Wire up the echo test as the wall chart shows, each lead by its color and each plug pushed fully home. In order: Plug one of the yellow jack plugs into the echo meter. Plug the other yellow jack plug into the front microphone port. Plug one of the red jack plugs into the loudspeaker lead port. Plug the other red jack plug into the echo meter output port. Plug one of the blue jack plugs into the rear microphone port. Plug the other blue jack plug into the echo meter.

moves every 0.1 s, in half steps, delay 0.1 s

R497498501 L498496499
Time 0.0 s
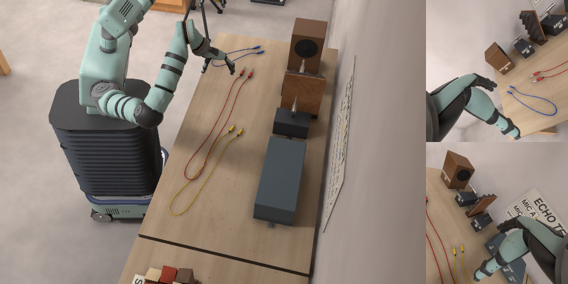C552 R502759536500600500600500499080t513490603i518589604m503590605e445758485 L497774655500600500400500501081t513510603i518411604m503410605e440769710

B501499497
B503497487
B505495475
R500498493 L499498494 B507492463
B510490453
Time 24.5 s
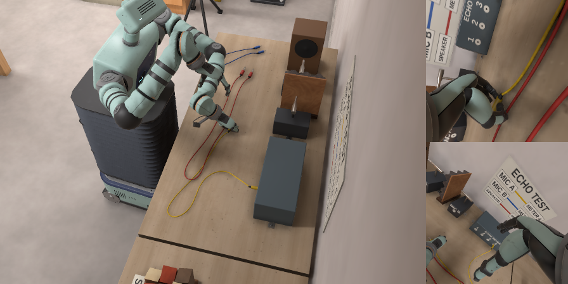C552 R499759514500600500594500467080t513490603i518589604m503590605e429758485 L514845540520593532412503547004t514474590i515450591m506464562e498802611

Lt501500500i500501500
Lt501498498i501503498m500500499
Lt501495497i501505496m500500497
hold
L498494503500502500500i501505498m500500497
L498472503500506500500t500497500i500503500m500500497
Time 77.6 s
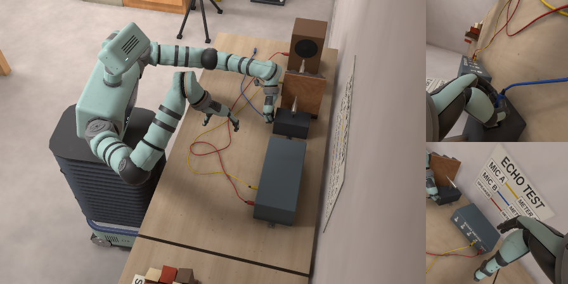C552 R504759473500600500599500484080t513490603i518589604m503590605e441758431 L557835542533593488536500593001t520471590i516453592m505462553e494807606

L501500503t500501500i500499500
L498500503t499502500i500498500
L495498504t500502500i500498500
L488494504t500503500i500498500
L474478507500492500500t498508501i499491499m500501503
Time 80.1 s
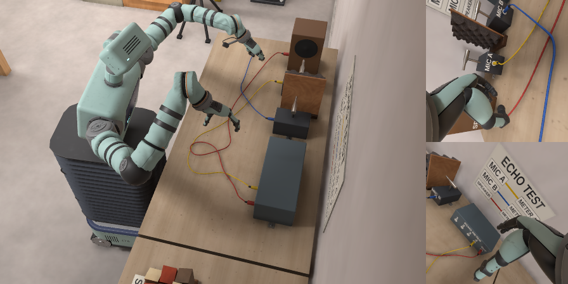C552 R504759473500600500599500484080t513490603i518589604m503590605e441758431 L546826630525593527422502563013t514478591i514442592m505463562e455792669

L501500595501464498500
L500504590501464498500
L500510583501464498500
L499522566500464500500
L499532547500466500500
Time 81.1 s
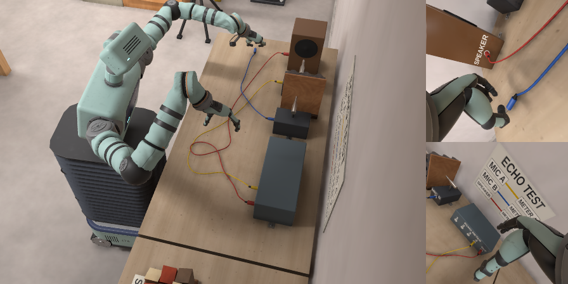C552 R505759473500600500599500484080t513490603i518589604m503590605e441758431 L547837661509593536401504515013t514478591i514442592m505463562e450790671

hold
hold
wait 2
L497496498
L496496495
hold
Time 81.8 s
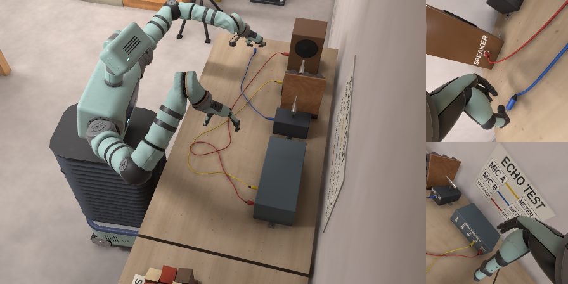C552 R504759473500600500599500484080t513490603i518589604m503590605e441758431 L547837661509593536401504515013t514478591i514442592m505463562e450790671

hold
hold
L499512502500498500500
L501526503500496500500
L499528502
L497524501500498500500
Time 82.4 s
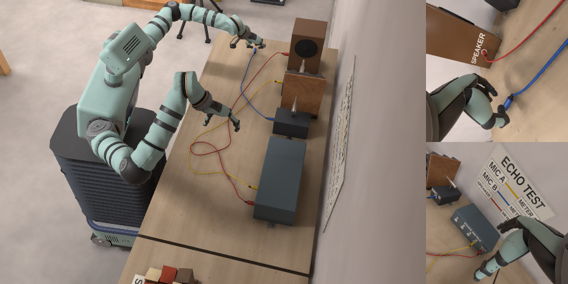C552 R504759473500600500599500484080t513490603i518589604m503590605e441758431 L547840661508593536401503513013t514478591i514442592m505463562e450792671

L497518501
L497512501e507506497
L497506498
hold
hold
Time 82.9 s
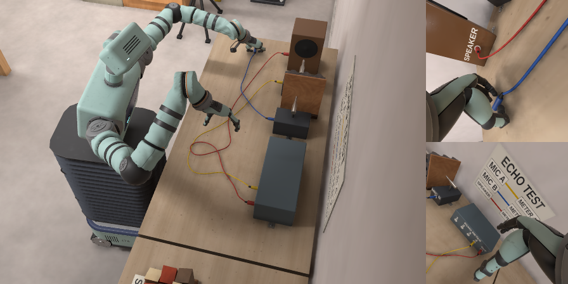C552 R504759473500600500599500484080t513490603i518589604m503590605e441758431 L547845661508593536401503512013t514478590i514442592m505463562e451794671

hold
Lt501496500i501505500
hold
Lt501496500i501505500
Li500505500
Li500505500
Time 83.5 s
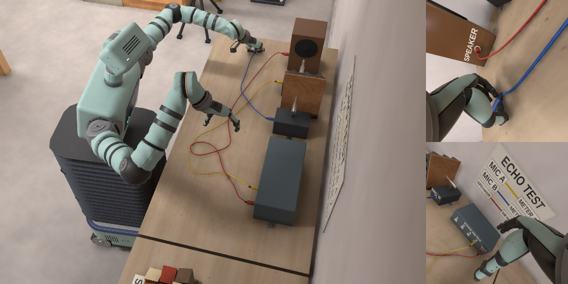C552 R504759473500600500599500484080t513490603i518589604m503590605e441758431 L547845661508593536401503513007t514475590i515447591m505463562e451794671

L497498501t500498500i500505500
Lt500498500i500505500
Lt500497500i500503500
Lt500500499i500501499
Lt501497498i501504498m500500498
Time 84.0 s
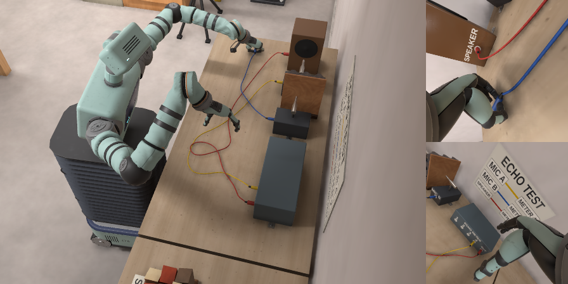C552 R504759473500600500599500484080t513490603i518589604m503590605e441758431 L547845661508593536401503513003t514473591i515452592m505463562e451794671

Lt501495497i501506496m500500497
hold
L497484501501504498500t500494498i501506498m500500497
L497460501501512498500t500496499i501504499
L495434492500520500500t500498500i500503500m500500497
L494416480502526501500
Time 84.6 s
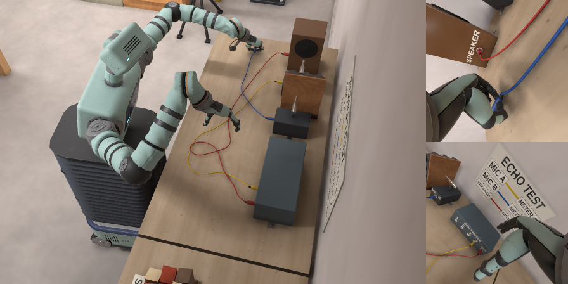C552 R505759473500600500599500484080t513490603i518589604m503590605e441758431 L547842661510593536401504517002t515472590i516452591m506463558e450792671

L490422456502530501500i500503498m500500498
L487446426500532500500t501496498i501504497m500499498
L487470404499530502500
L485488396499526502500t501495498i501505498m500499498
L484496393500524500500t500494498
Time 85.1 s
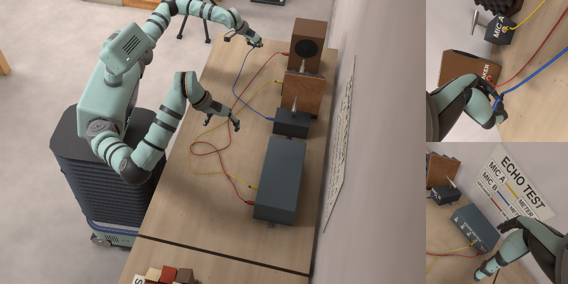C552 R504759473500600500599500484080t513490603i518589604m503590605e441758431 L545826646519592534410503543002t515473590i516453591m506462555e449785671

L483496392500524500500i501506497
L483496392499524502500t500494497m500500499
L484498393499524502500t501493497i502507496
L484498393500524500500t501494498i501506497
L483496395498524499500t501495498
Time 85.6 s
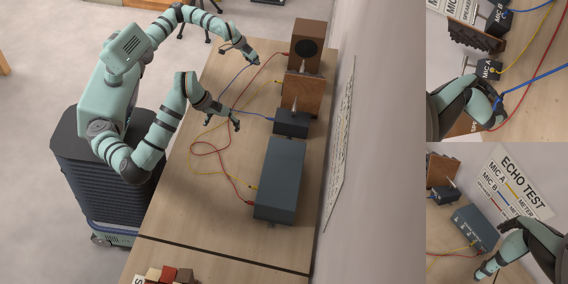C552 R504759473500600500599500484080t513490603i518589604m503590605e441758431 L541826616525592529422502562002t515472590i516453592m506462553e457792667

L483496395497524501500t501497499i500504498
L484498393500526500500m500500501
L483498395500526500500t500497499m500501502
L483496395500524500500
L483496395500524500500
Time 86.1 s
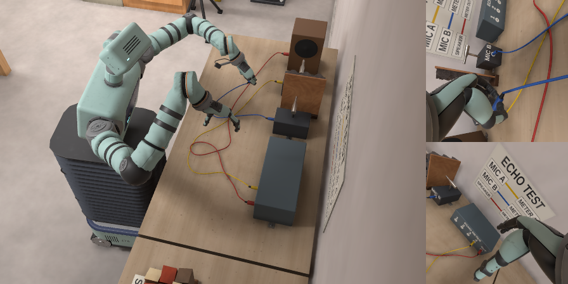C552 R504759473500600500599500484080t513490603i518589604m503590605e441758431 L537826587531592522439502579002t515473590i516453592m506462554e471799657

L483498395499524502500
L483498395499524502500t500496499
L485496396500524500500t501495498i501505497
L485496396498524499500t501494498i501506497m500499499
L485496396498524499500t501493497
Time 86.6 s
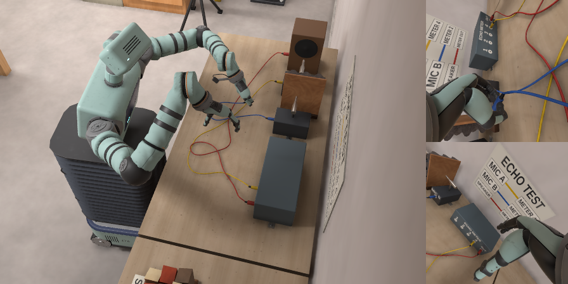C552 R504759473500600500599500484080t513490603i518589604m503590605e441757431 L533826557535592516458500591002t514473590i516453592m506463555e485804638

L483498395500524500500i501507496m500499498
L484498398500524500500t501493497
L484496398498524499500
L485496396498524499500
L485496396498524499500
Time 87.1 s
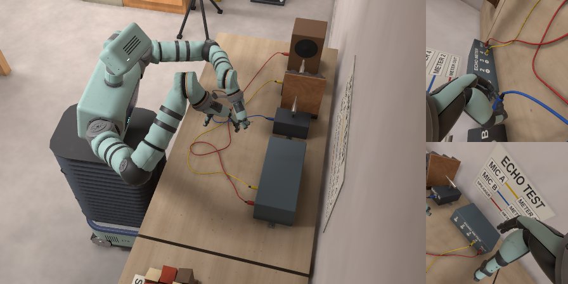C552 R504759473500600500599500484080t513490603i518589604m503590605e441757431 L529826528537593508480500598002t515472590i516453592m506462553e493805615

L486496399498524499500
L492502400498526499500
L502508402498528499500
L519520417497530501500
L538532443498528499500
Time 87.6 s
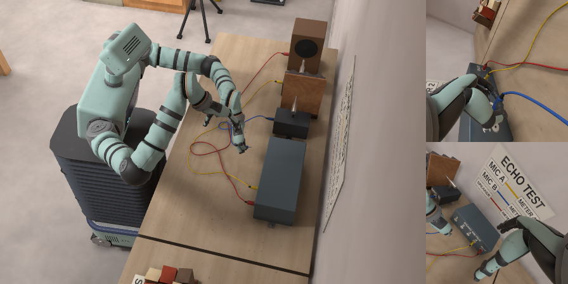C552 R504759473500600500599500484080t513490603i518589604m503590605e441757431 L526827498537593499505499600002t515472590i516453592m506462553e493804589

L545534469498524499500
L538528488498518499500
L524516499497510498500
L510504504
hold
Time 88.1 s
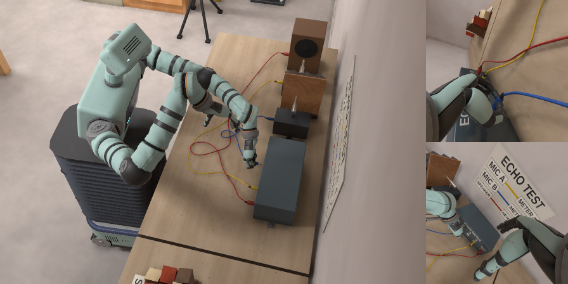C552 R504759473500600500599500484080t513490603i518589604m503590605e441757431 L536835488536593491525500597002t515472590i516453592m506462553e489805575

L500498504t501495498i500506497
Lt502497499i500504498m500500501
Lt501497499m500501502
hold
hold
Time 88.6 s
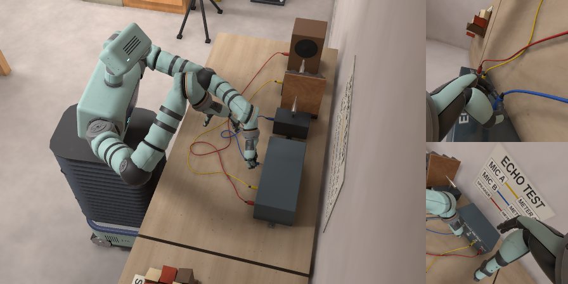C552 R504759473500600500599500484080t513490603i518589604m503590605e441757431 L536836488536593490525500597002t516473590i516453592m506462553e489805575

L497496508
hold
hold
hold
L500494500
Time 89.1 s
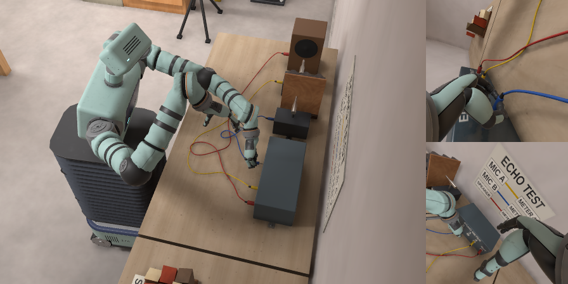C552 R504759473500600500599500484080t513490603i518589604m503590605e441757431 L536836489536593490525500597002t515473591i516453592m506463554e489806576

L503494499
L503496499
L504496498
L507496500
L506496501
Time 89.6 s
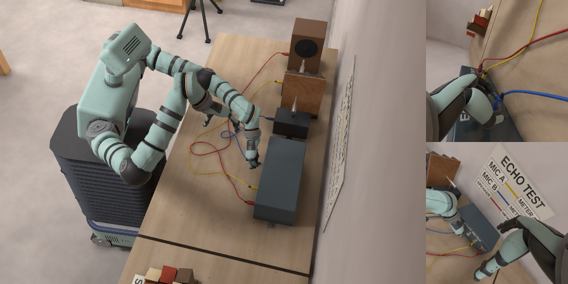C552 R504759473500600500599500484080t513490603i518589604m503590605e441757431 L537835488536593490525500597002t515473591i516453592m506463554e489804573

hold
L501496503t500496499m500500501
Lt500495498i500505497m500499500
Lt500494498i501506497m500500499
Lt500492497i501508496
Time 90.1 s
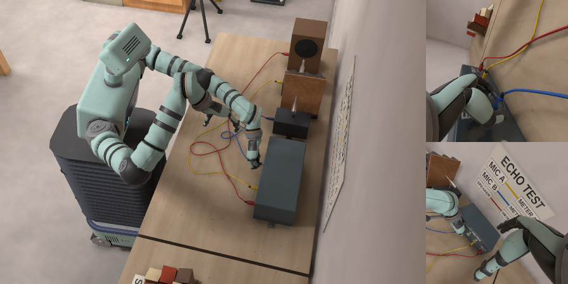C552 R504759473500600500599500484080t513490603i518589604m503590605e441757431 L539835488536593490525500597002t516473591i516453592m506463555e488804572

Lt501486493i503513492
Lt502481489i504518487
L502496504499502497500
L505496503500504496500t502480488i505519486m500499499
L507496504499506497500
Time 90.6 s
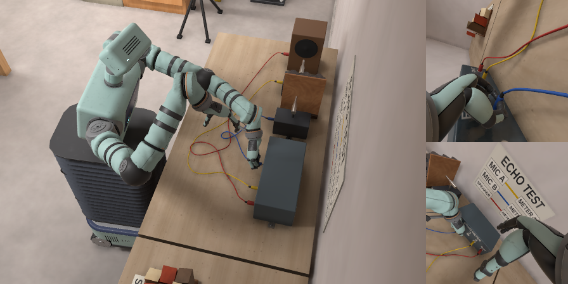C552 R504759473500600500599500484080t513490603i518589604m503590605e441757431 L539835488537592490526500597001t516472590i516453592m506463554e488804572

L506498506498506499500
L506498506498506499500
L507498504500506500500
L508498505501504498500
L508498505501504498500
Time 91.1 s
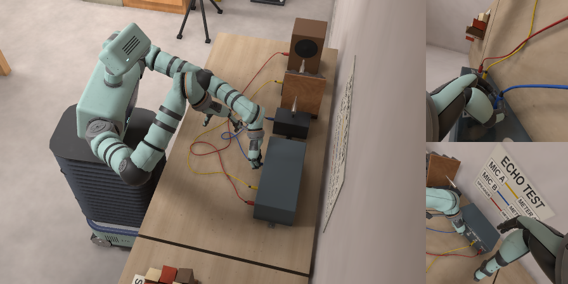C552 R504759473500600500599500484080t513490603i518589604m503590605e441757431 L540835487537592487532500595001t517471590i515453592m506462553e487802569

L510496504t499482489
L511496505
L511498505498500499500
L510498504
L510496504
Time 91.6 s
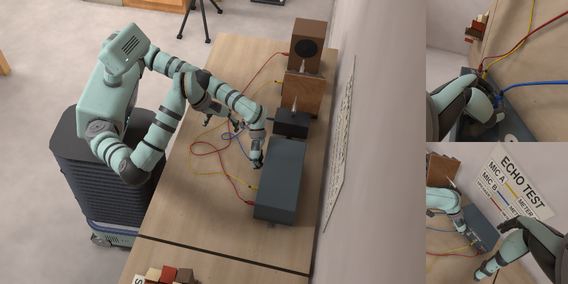C552 R504759473500600500599500484080t513490603i518589604m503590605e441758431 L542835487538592487534500594001t518471590i515453592m506462553e486800567

hold
L510498504
hold
hold
L506498506t498486493i503515491
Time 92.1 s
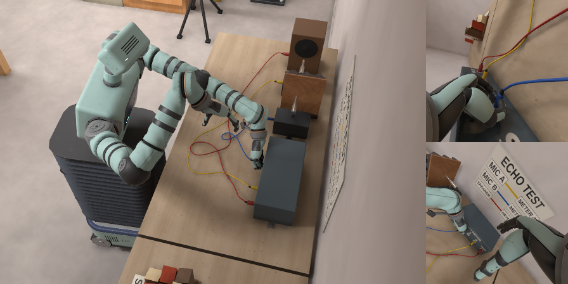C552 R504759473500600500599500484080t513490603i518589604m503590605e441758431 L542835487538591486535500594001t519471590i515453592m506462553e485799564

L501498506t499495498i501506497
L499498506t500501500i500499500
L497498508t500501500
L496498507t500502500i500498500
L490494505t500503500i500498500
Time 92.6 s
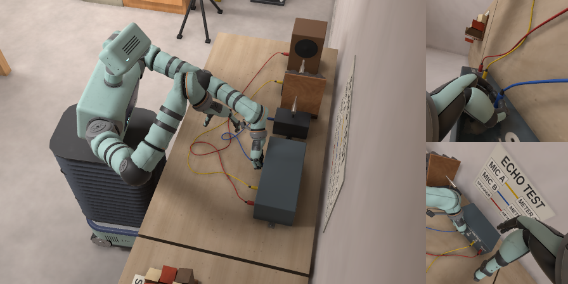C552 R505759473500600500599500484080t513490603i518589604m503590605e441758431 L542835487538591486534500594003t520472590i515451592m506462553e486801567

L476480508t499506501i499493499m500500501
L461462513t497508501i499492499m500501504
L444446517t496504501m500500505
L433436520t496501500i500498500m500500505
L428432521m500500505
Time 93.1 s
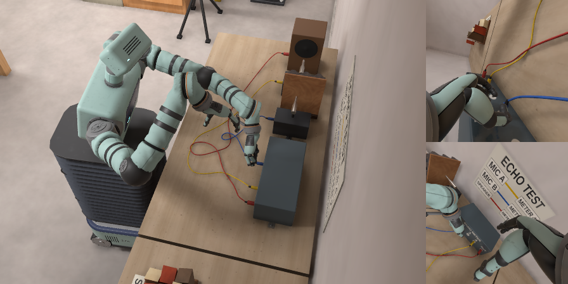C552 R504759473500600500599500484080t513490603i518589604m503590605e441757431 L535828489538591486534500594014t517479591i514443591m506463556e490803576

L426430520501500503500
L429430519t499500500m500501503
L432432519
L440442517
L454454513
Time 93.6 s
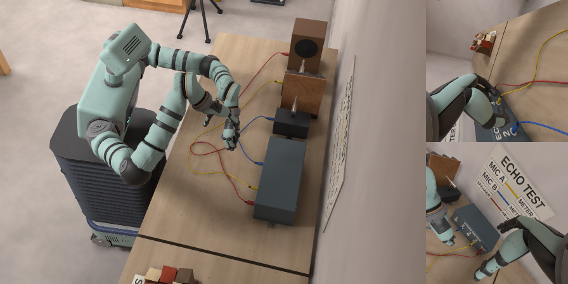C552 R504759473500600500599500484080t513490603i518589604m503590605e440757431 L516810494538591486534500594013t515479591i515443591m506463562e493797586

L473472509
L491488504
hold
hold
hold
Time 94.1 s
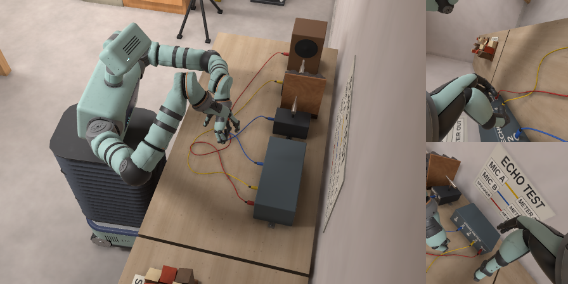C552 R504759473500600500599500484080t513490603i518589604m503590605e441758431 L510804496538592487534500594013t515479591i515443591m506463562e494794588

hold
hold
hold
hold
hold
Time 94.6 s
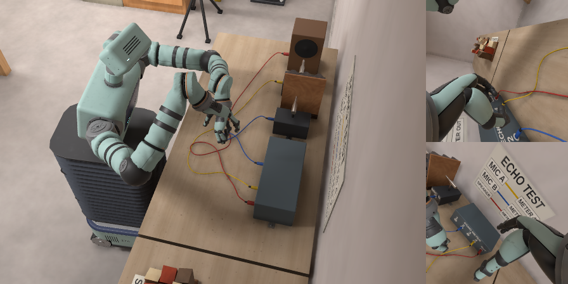C552 R504759473500600500599500484080t513490603i518589604m503590605e441757431 L510804496537592487534500594013t515479591i515443591m506463562e494794588

hold
hold
hold
hold
hold
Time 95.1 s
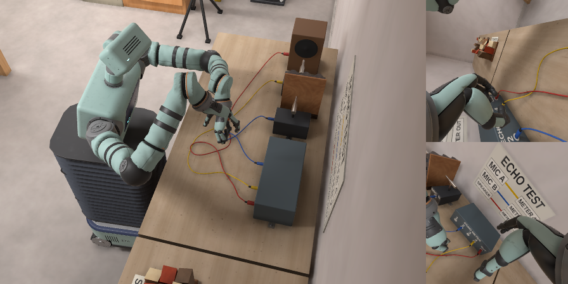C552 R504759473500600500599500484080t513490603i518589604m503590605e441757431 L510804496537592487534500594013t515479591i515443591m506463562e494794588

done
